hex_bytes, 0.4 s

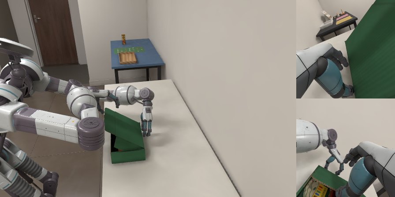R -263 759 1323, 37 93 5, 92 -37 12, 80, tips 21 8 153, 34 108 155, 9 108 155. L -51 964 1353, -15 98 -16, -26 11 96, 60, tips 22 -18 153, 33 -99 155, 9 -99 154. Base. Camera 1041, -1 47 88, 100 3 0

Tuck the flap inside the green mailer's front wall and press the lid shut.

8037C88B980080080052F80080080080080080080080080083480480C7F97F17FB7F6800800800800800800800800800800800800
